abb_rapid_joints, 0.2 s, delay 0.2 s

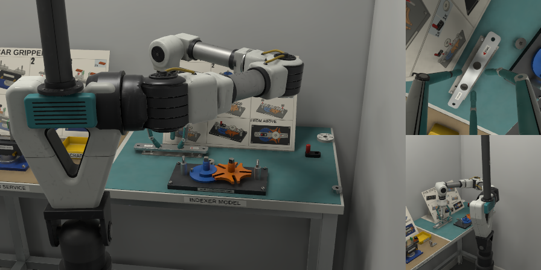R joints 85 53 -81 108 -95 93 63, 478 -184 41, 0 0 -100, -99 15 0, 62, tips 0 -37 200, 32 19 199, -32 19 200. Torso joints 314. Base. Camera -999 -286 766, 90 0 -43, -1 -100 -2
MoveAbsJ [85.2,52.7,-81.4,107.6,-94.7,93.2,63.2], vmax, fine, tool0;
g_MoveTo 61.7;
Set_thumb [0.0,-37.1,199.5];
Set_index [32.2,18.7,199.4];
Set_middle [-32.3,18.7,199.8];
Set_torso [313.8];
Set_base [0.0,0.0,0.0];

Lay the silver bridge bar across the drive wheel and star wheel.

MoveAbsJ [83.2,52.5,-82.3,107.3,-96.6,91.2,63.0], vmax, fine, tool0;
g_MoveTo 52.7;
Set_thumb [0.0,-34.6,199.5];
Set_index [31.0,17.6,199.4];
Set_middle [-30.9,17.4,199.8];
Set_base [-0.3,0.0,0.0];
